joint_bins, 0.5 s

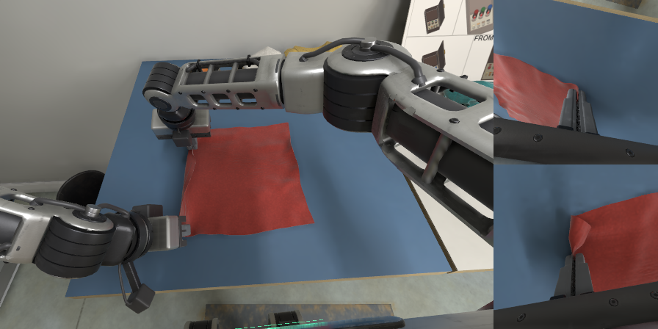R joints 77 -8 -101 59 70 -71 -106, 501 94 86, 24 0 -97, -2 -100 0, 2. L joints 86 46 -134 141 17 -54 119, 286 103 85, 35 -35 -87, 12 94 -33, 2. Torso joints 436. Base. Head -5 55. Camera 112 -6 538, 57 -5 -82, -9 -100 0

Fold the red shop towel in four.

143 150 143 156 142 116 123 5 151 106 162 137 206 101 117 0 128 128 128 128 128 128
